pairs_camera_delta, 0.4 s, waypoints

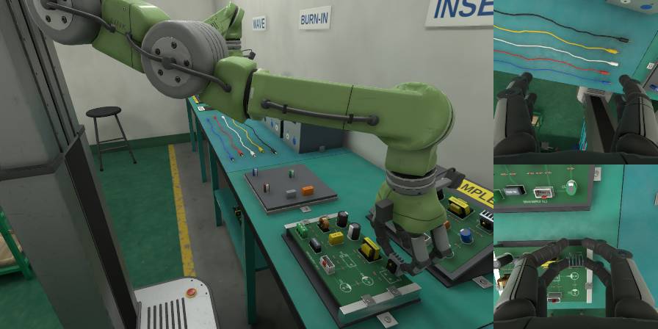R 271 151 462, 26 83 49, 29 42 -86, 18, tips 19 -17 147, 18 17 146, -18 18 147, -18 -18 146. L -46 -286 1056, 2 90 44, 46 39 -80, 126, tips 18 74 147, 18 -74 147, -18 -74 147, -18 74 147. Base. Camera 1227, -3 -90 -44

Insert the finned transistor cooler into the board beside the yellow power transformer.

R: position x=+0 y=+2 z=+2 rotation rx=-0.1 ry=+0.1 rz=+0.0 grip=+1 thumb thumb_x=+0 thumb_y=+0 thumb_z=+0 index index_x=+0 index_y=+0 index_z=+0 middle middle_x=+0 middle_y=-8 middle_z=-2 ring ring_x=+0 ring_y=+6 ring_z=-2 | L: position x=+0 y=+0 z=+1 rotation rx=-0.3 ry=+0.5 rz=-0.1 | base forward=+0 left=+0 turn_left=+0.0
